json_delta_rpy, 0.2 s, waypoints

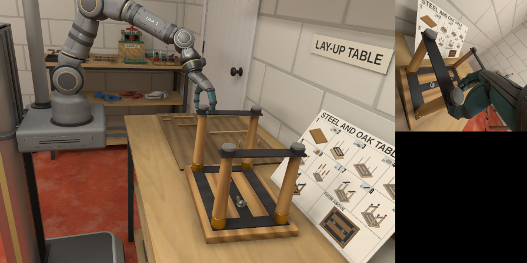R 473 -263 258, 0 -1 -100, 38 -92 1, 44, tips 11 12 104, 20 69 105, 6 69 105. Base. Camera 168 -1115 571, 30 87 -40, 95 -29 9

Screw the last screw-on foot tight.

{"arm": {"position": {"x": 3.1, "y": 3.3, "z": 0.0}, "rotation": {"roll": 0.1, "pitch": -0.1, "yaw": -0.1}, "grip": 0.52, "thumb": {"thumb_x": 2.2, "thumb_y": 2.0, "thumb_z": 0.7}, "index": {"index_x": 0.0, "index_y": -2.0, "index_z": 0.0}, "middle": {"middle_x": 0.0, "middle_y": -1.0, "middle_z": 0.0}}, "base": {"forward": 0.2, "left": 0.3, "turn_left": 0.0}}
